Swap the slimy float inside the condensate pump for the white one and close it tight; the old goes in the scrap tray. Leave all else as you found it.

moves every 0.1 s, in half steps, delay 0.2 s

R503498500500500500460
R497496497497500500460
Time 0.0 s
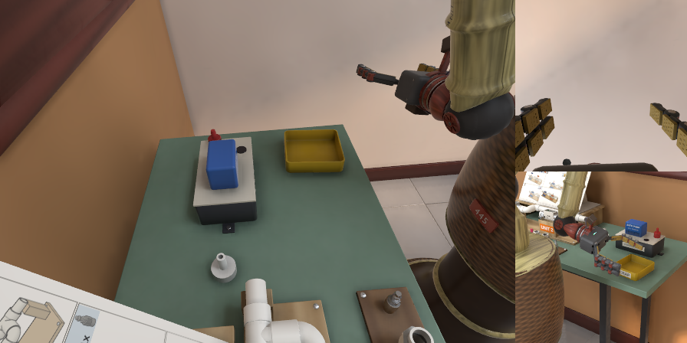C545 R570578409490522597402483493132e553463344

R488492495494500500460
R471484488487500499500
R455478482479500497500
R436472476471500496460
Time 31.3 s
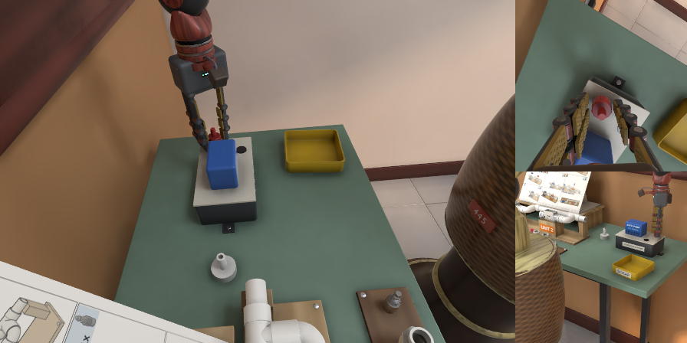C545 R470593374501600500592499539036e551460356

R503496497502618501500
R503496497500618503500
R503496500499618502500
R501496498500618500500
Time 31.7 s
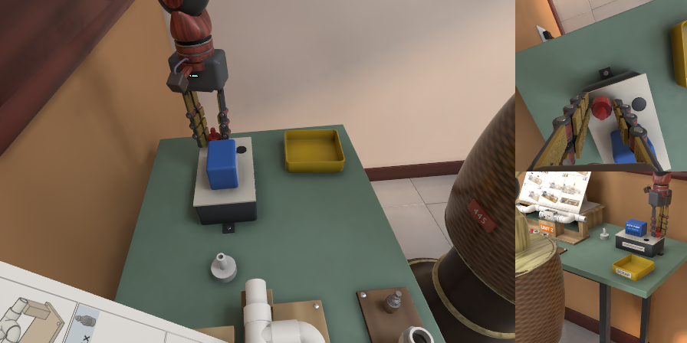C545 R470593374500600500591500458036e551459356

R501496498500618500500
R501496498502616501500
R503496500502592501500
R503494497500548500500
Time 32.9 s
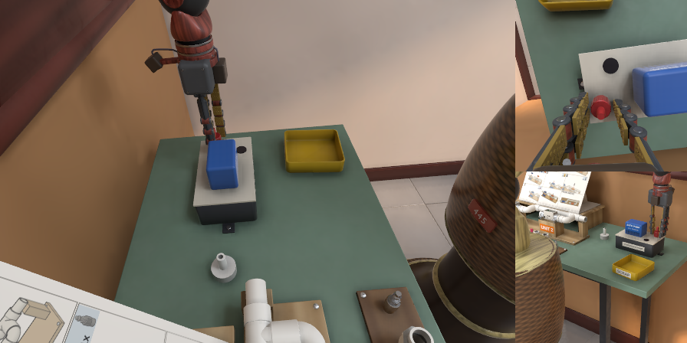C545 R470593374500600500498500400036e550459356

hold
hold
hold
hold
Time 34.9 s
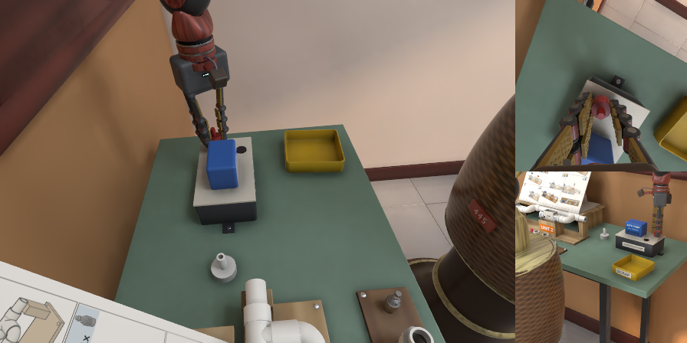C545 R471593374500600500570500571025e551459356

R498494499500382500500
R498494499500408500500
R498492499500452500500
hold
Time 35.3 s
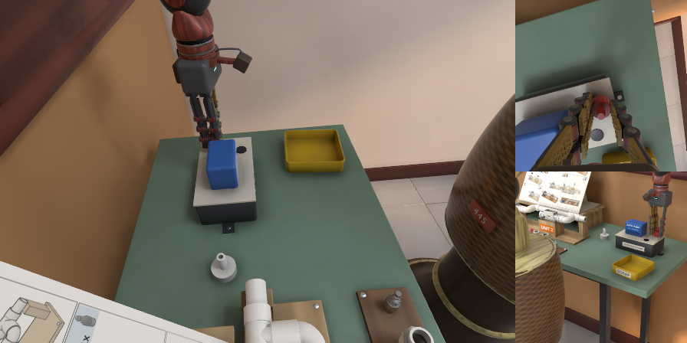C545 R471593374500600500495500600025e551459356

R500490497
hold
hold
hold
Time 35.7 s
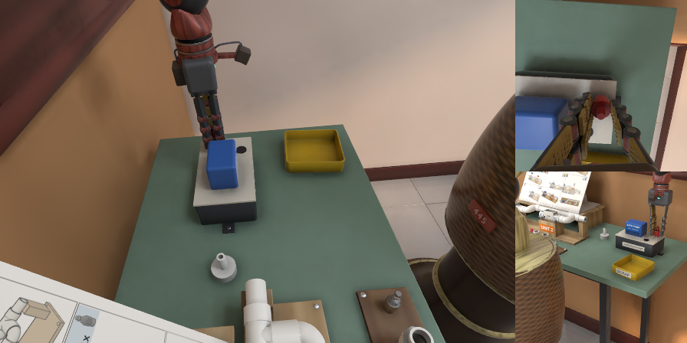C545 R471592374501600500483500599025e551459356

R500486497
R503478500
R514468502
R535466509500504500500
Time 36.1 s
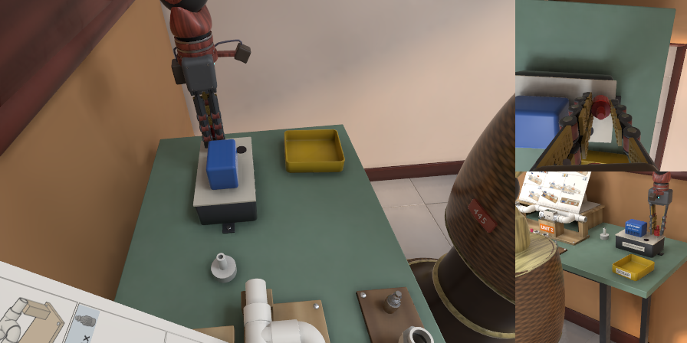C545 R470591374500600500483500599025e551457355

R559470517500508500500
R581480526500508500500
R597492529500508500500
R597502529501506498500
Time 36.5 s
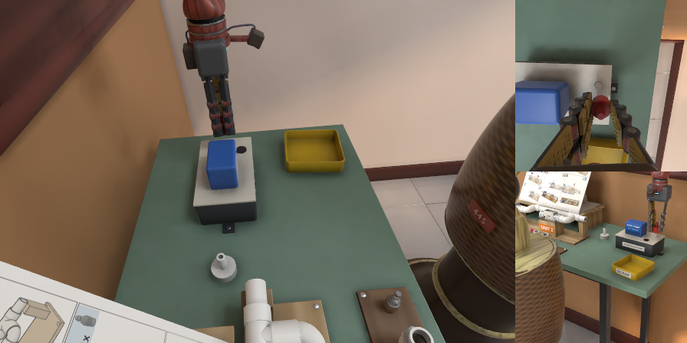C545 R481586378500600500487500599025e559449357

R582518524500506497500
R559538517500504497500
R535562509500504497500
R516576503
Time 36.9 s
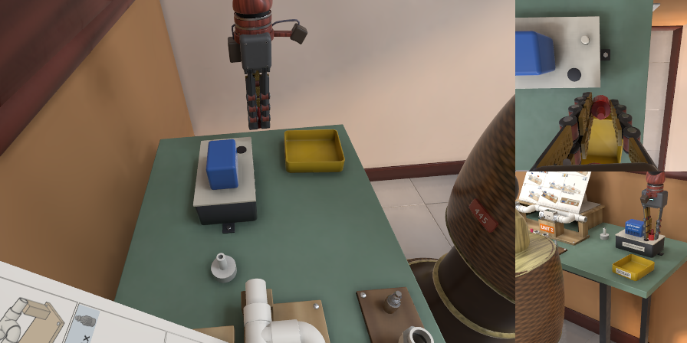C545 R498590383500600500491500600025e566445360

R507578498
R503568497502502501500
R504548498
R504532498
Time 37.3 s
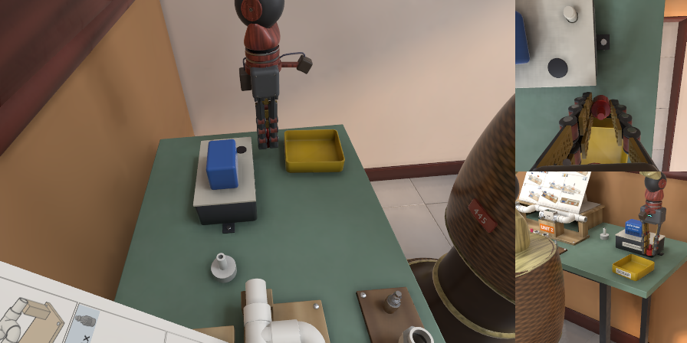C545 R499606383501600500493500600025e559454362

R503514500500500503500
R501506498
R501500498
hold
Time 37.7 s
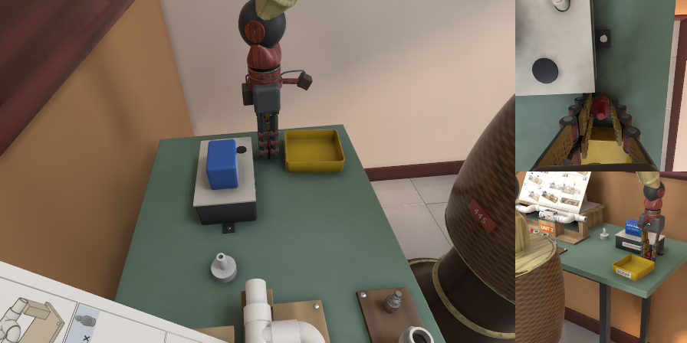C545 R499611383500600500493500600025e558457363

hold
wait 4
R501494498
hold
hold
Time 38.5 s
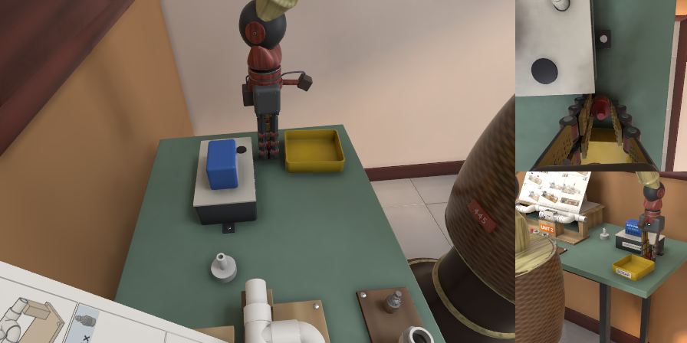C545 R499611383500600500493500600025e558457363

hold
R503496500500500500540
R503494500500500500540
R501494498500500500540
R501492498500500500540
R503482497500500500540
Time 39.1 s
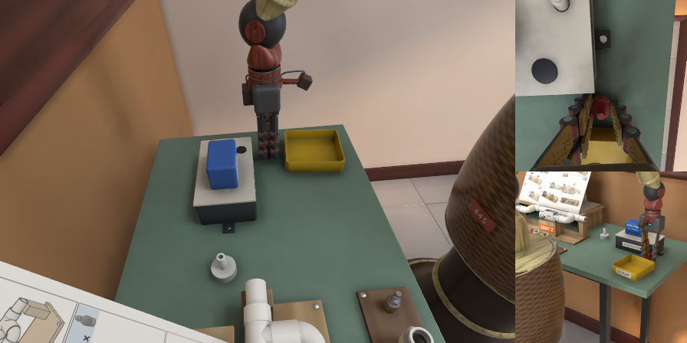C545 R499611383500600500493500600025e558457363

R501468498502500501540
R501444496500500503540
R501428493502500504540
R498424487504500511540
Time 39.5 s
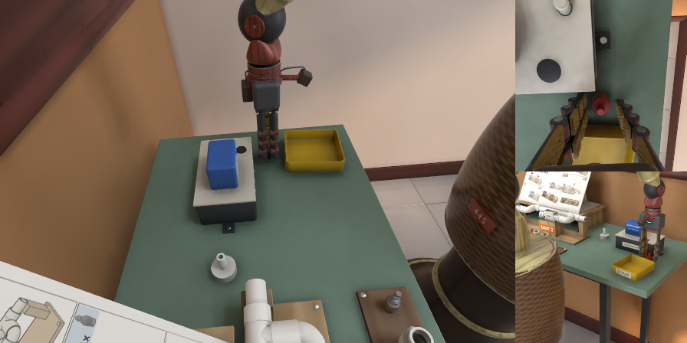C545 R499607383500600500493500600050e560453362

R496436478505500518540
R491454468506500527538
R487466460508500533500
R487474457508500536500
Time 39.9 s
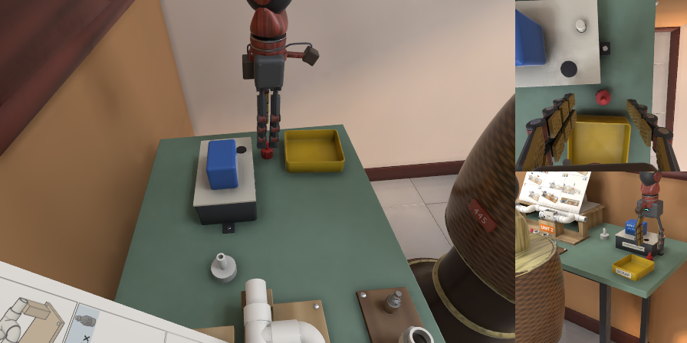C545 R498593380490599503493496600086e569443357

R487474457507500538500
R487474457507498538500
R487474457504498538500
R488474455504498538500
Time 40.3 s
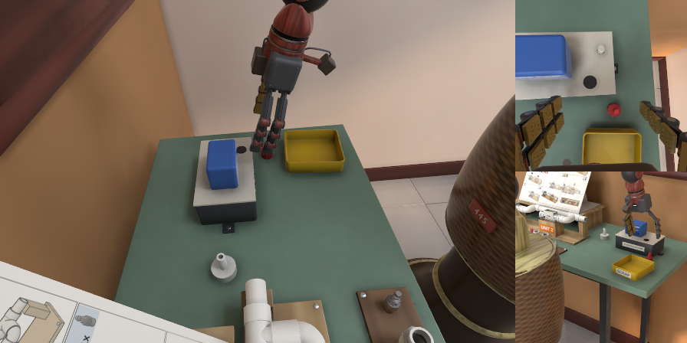C545 R495588372465593509496489599110e577437350

R488474455501498538500
R490476457498498538500
R489476458496496539500
R489476461490494536500
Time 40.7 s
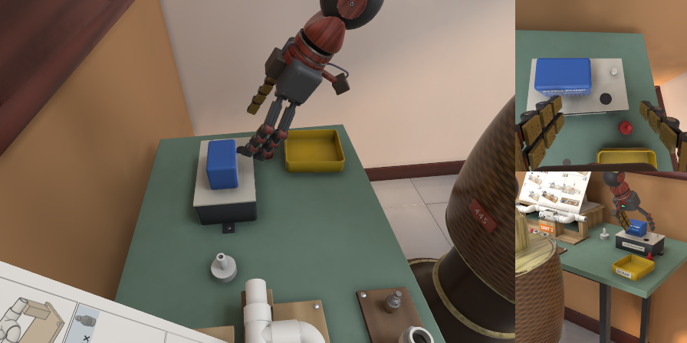C545 R492583363442581511498485599110e581436346

R489478464485492532500
R488484468482490530500
R485496471480490525500
R477514477484492518500
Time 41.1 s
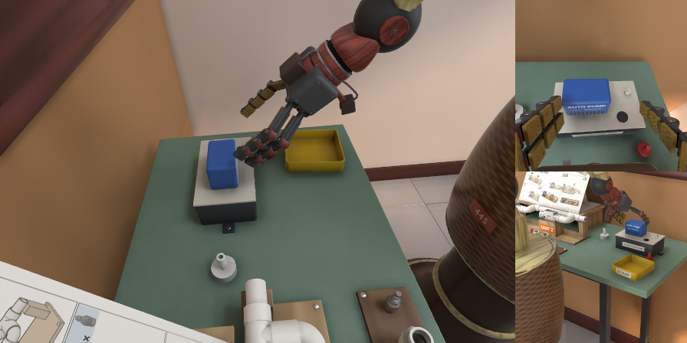C545 R489579356424565504498491600110e581439346

R469532484489494512500
R463542491
R464546495
R470536498
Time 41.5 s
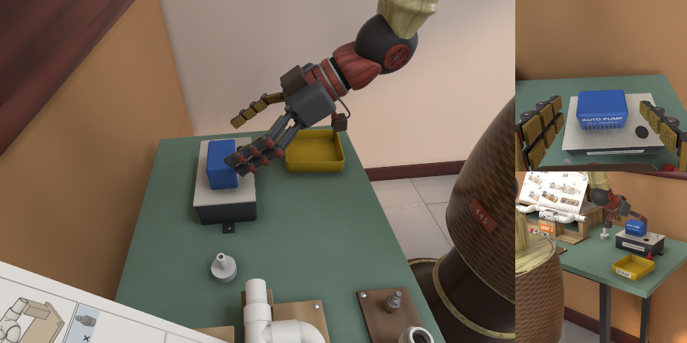C545 R484583351417555495494500600110e573448349

R480526499
R490512499
R497506500
Re468502506
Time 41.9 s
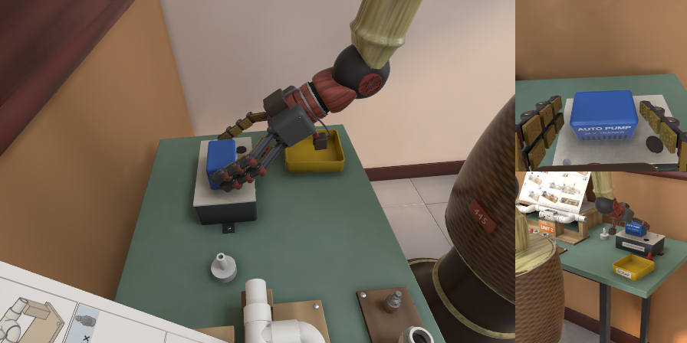C545 R477591351417555494493500600110e567454349

R500498500
Re476500506
hold
hold
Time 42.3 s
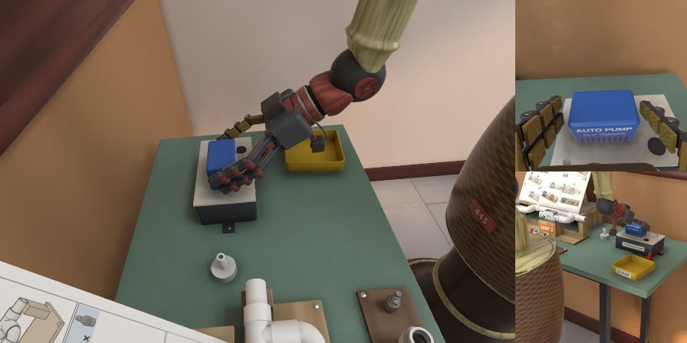C545 R477592351417555494493500600110e565454349

R502496504
R501496508
hold
hold
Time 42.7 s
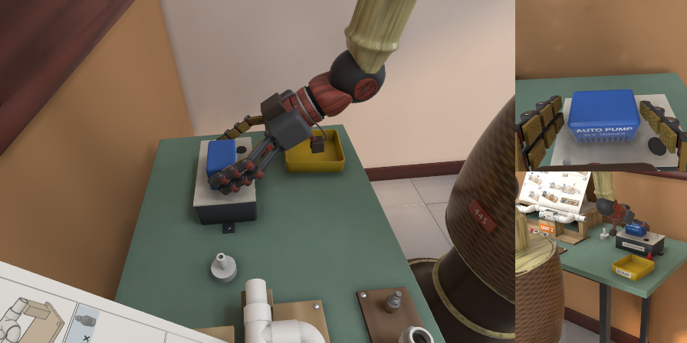C545 R477591351417555494493500600110e564454350

R503496500
hold
R503496500500500500460
R503496500500500500460
R503496500500500500460
hold
